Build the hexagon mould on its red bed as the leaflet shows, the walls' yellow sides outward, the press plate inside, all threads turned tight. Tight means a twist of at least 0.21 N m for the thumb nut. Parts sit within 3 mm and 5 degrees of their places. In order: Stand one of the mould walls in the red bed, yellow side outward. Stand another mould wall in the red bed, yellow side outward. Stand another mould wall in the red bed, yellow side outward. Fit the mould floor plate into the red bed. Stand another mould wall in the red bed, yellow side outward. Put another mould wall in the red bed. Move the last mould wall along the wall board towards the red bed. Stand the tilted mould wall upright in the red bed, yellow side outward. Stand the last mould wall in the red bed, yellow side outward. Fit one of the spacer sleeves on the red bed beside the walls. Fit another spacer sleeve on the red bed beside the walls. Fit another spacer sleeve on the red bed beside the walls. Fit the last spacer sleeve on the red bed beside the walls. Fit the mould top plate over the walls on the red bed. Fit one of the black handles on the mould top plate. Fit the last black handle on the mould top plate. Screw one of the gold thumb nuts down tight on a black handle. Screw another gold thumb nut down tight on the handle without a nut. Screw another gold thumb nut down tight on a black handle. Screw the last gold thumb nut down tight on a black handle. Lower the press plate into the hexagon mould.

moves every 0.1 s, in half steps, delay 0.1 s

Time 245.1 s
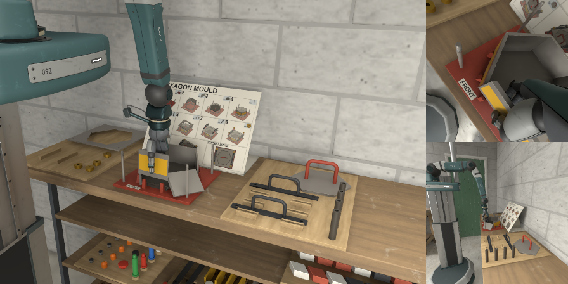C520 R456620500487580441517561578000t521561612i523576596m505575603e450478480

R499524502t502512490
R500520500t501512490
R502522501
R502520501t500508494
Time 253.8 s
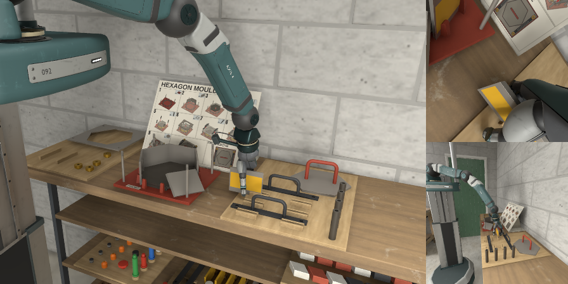C520 R526632498498588453528546585026t515535624i523576597m505576603e479506458

Rt499499500
Rt499499500
hold
R500496500
R500488503
R502476504
R500458503
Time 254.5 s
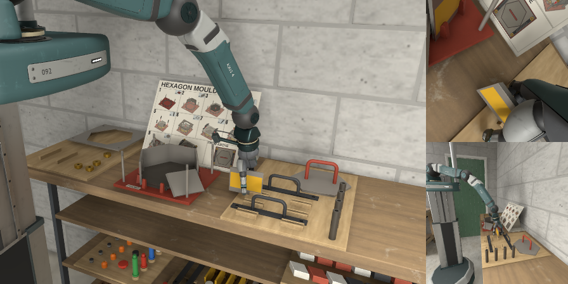C520 R526629498498588453528546585027t515534624i523576597m505576603e479503459

R502438501
R500424500
R500416500
R500408500
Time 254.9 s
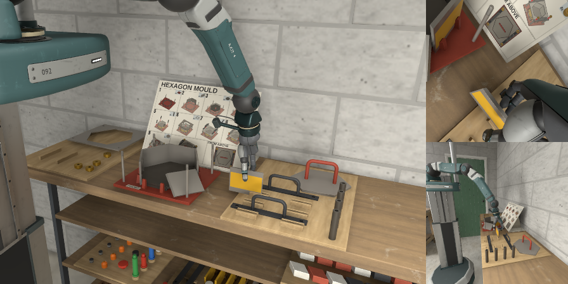C520 R526615499498588453528545585027t515534624i523576597m505576603e480488460

R497404500
R484414501500502500500
R466432502503502500500
R442458504507504498500
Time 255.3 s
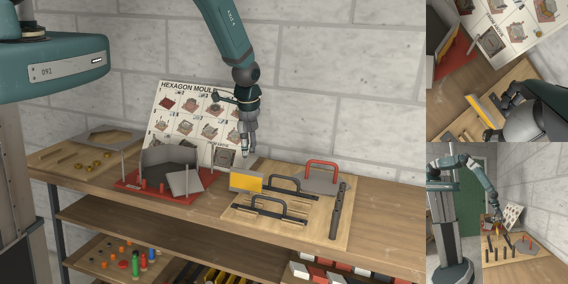C520 R523598499498589454529544585027t515534624i523576597m505576603e477470459

R421478505511506496500
R400492507515506494500
R388496508516506495500
R383498509518506496500
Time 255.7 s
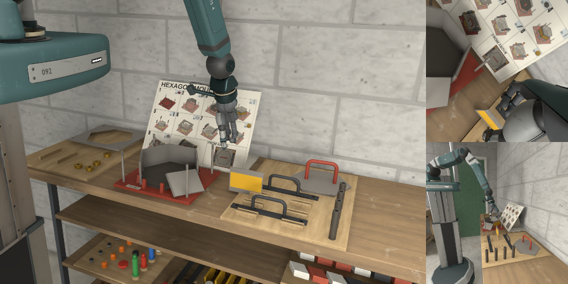C520 R504595501501593463534534588027t515534624i523576597m505576603e469459462

R383498509520506497500
R383500509518506499500
R383500509519504502500
R384500510520504503500
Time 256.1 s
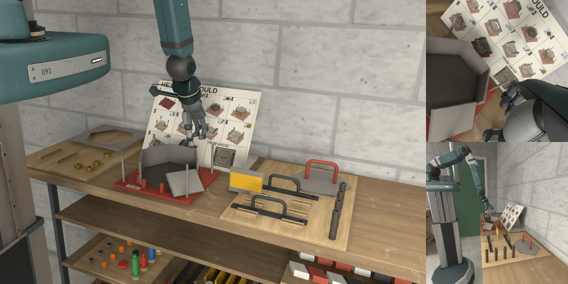C520 R481595503501597476537522590027t515534624i523576597m505576603e459453467

R388502508522504504500
R404512508519504504500
R424522505514502505500
R449536504509500504500
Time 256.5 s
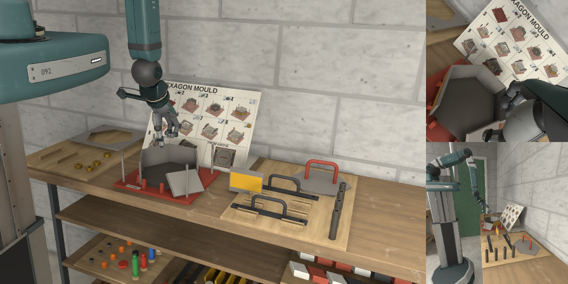C520 R461597505498599489539511591027t515534624i523576597m505576603e450454473

R468548503506500502500
R483554502
R492556501
R497556500
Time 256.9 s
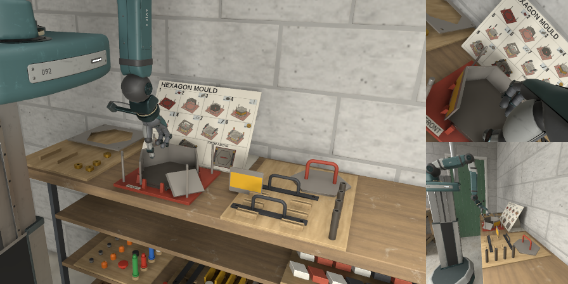C520 R457608505497600492539509592027t515534624i523576597m505576603e449465477

R498556499
R500556500
R500554500
R500548500
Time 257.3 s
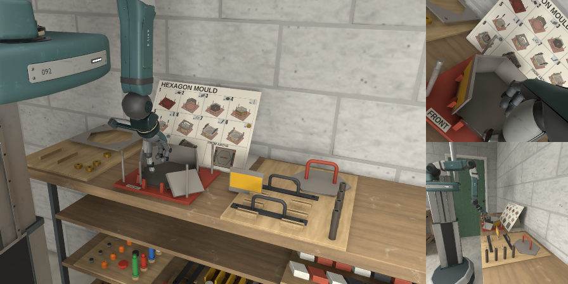C520 R457619505497600492539509592027t515534624i523576597m505576603e450476480

R498536499
R500520500
R500506500
hold
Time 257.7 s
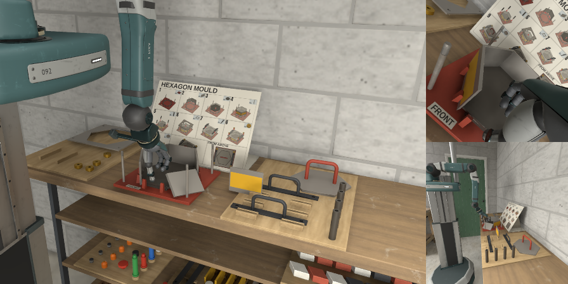C520 R457624506497600492539509592027t515534624i523576597m505576603e450481481

hold
R503510500
R507520500500502500500
R509526502
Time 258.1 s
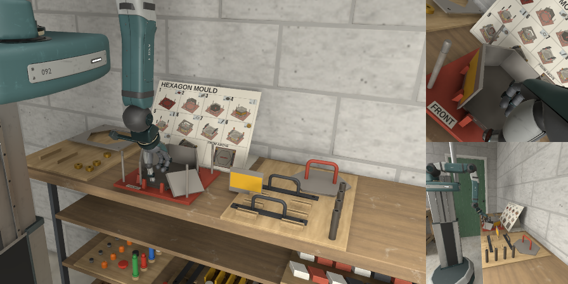C520 R457626505497600492539509591027t515534624i523576597m505576603e451483481

R510524503
R506520502
R504514505
R501508506
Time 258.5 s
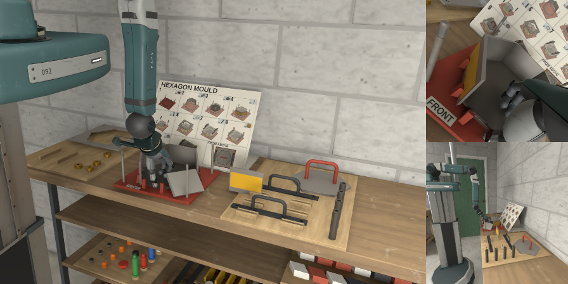C520 R459631506497600492540509591027t515534624i523576597m505576603e451488480

R502504507
R501500506
R502500504
R501498506
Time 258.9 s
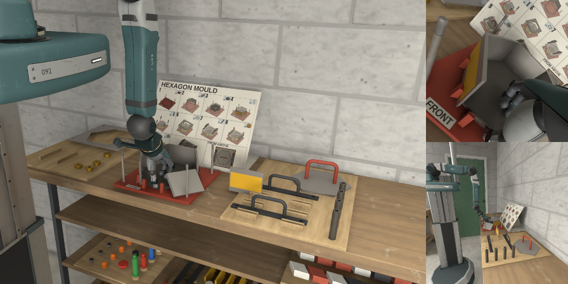C520 R459631507497600492540509591027t515534624i523576597m505576603e451488480

Rt501502500
Rt501504499
R500500503t502505499
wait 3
R501498506
Rt501505498
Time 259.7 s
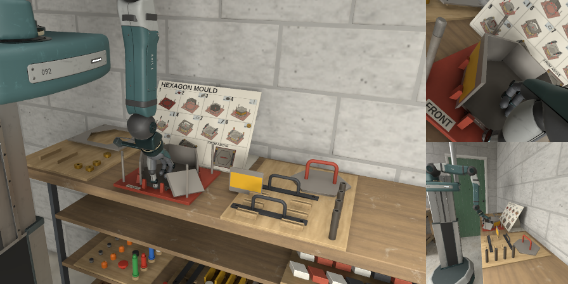C520 R459631508497600492540509591028t515533625i523576597m505576603e451488481

R501498506
R499500504t500506498
Rt501508498
Rt501510497
Rt502512497
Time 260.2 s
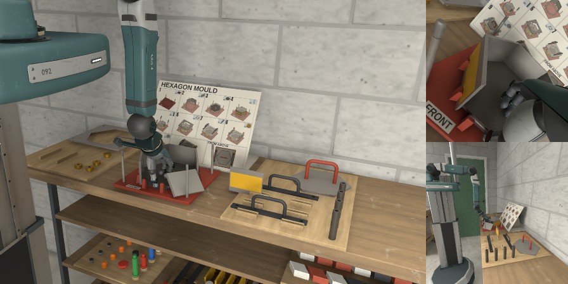C520 R459631508497600492540509591028t515534624i523576597m505576603e451488481

Rt503512497
R500496500t503512497
R499492494t503511497
R499476494t503508498
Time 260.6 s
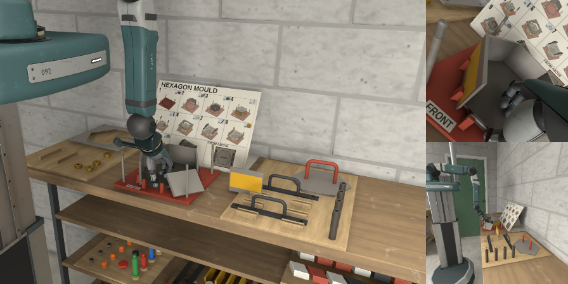C520 R459631508497600492540509591024t516537624i523576597m505576603e451488481

R500456497t502504498
R500438500497498500500t500499499
R500426500492494501500t498493502
R499430502484488501500t498493502
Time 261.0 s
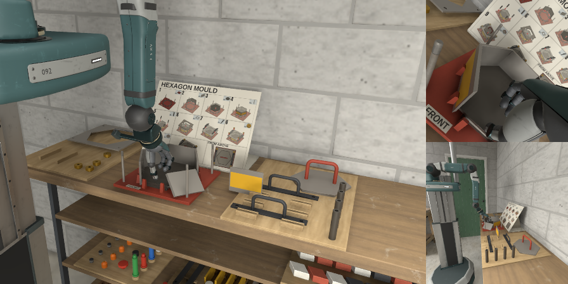C520 R459621507497600491539510592020t517541622i523576597m505576603e450476480

R499442504477482500500t498494502
R499454504472478501500t499497501
R500458507470476503500
R499462504469476504500
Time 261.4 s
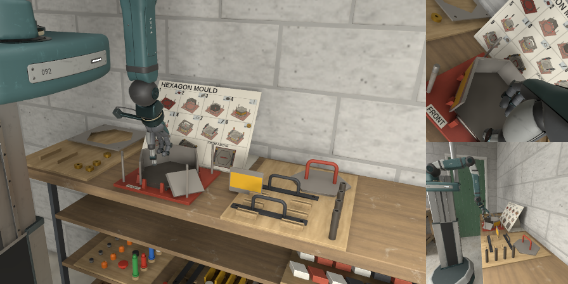C520 R458610507499597475527525593027t515534624i523576597m505576603e448464478

R498464503469476504500
R498464503471474505500
R499464504474474505500
R499470504478480506500
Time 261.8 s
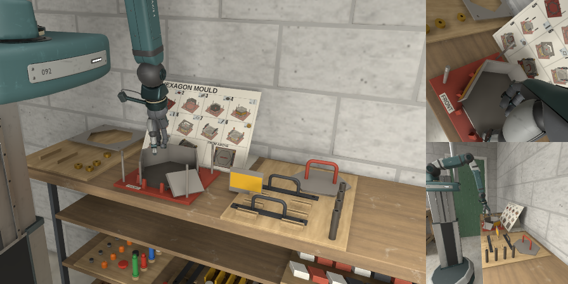C520 R458602507502589455509544589027t515534624i523576597m505576603e446459476

R500476503484486505500
R500486500489490504500
R500494500
hold
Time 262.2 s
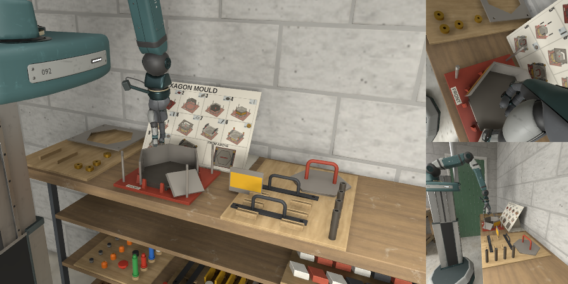C520 R458598507505584447499553585027t515534624i523576597m505576603e446458476

hold
B502500500
B513500500
B528500499
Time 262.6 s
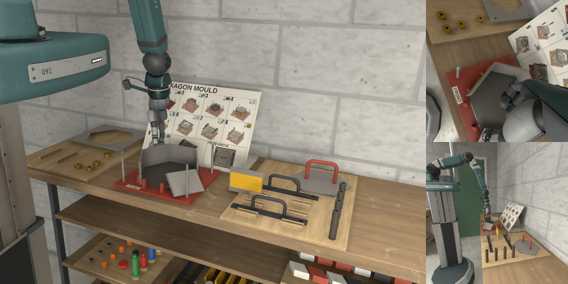C520 R459598508505584447499554584027t515534624i523576597m505576603e447458476

B540500495
B541499492
B531499493
hold
